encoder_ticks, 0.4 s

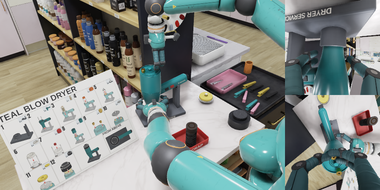R joints 106 70 -90 75 -73 87 82, 549 -338 247, 1 0 -100, -57 82 -1, 0, tips 0 -11 131, 12 -1 127, -12 14 132. L joints 92 -3 -103 44 -39 -10 52, 571 -312 85, 50 -80 -34, 85 53 1, 74, tips 0 46 145, 12 -45 147, -12 -45 147. Torso joints 476. Base. Camera 197 410 735, 40 -69 -60, -89 -45 -8
3253,2840,1020,2902,1223,3042,2977,0,0,-11,131,12,-1,127,-12,14,132,3094,2011,871,2546,1604,1929,2637,74,0,46,145,12,-45,147,-12,-45,147,476,0,0,2048

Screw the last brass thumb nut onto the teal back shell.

3254,2840,1020,2902,1223,3044,2976,10,0,-17,131,12,4,127,-12,20,132,3094,2011,871,2546,1604,1929,2637,75,0,47,145,12,-45,147,-12,-45,147,476,0,0,2048
